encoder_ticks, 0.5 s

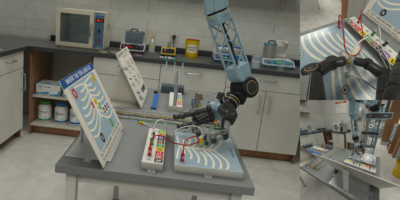R joints 26 86 -11 120 -54 -76 65, 509 -107 864, 66 43 -61, 61 -79 11, 16, tips 0 -21 158, 30 125 157, 0 19 160, -30 125 156. Torso joints 829. Camera 909 1137 1298, -15 -96 -24, -99 13 9
2340,3030,1923,3410,1435,1188,2783,16,0,-21,158,30,125,157,0,19,160,-30,125,156,829

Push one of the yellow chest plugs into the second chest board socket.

2332,3020,1920,3417,1437,1198,2795,15,0,-20,158,30,125,157,0,18,160,-30,125,157,829
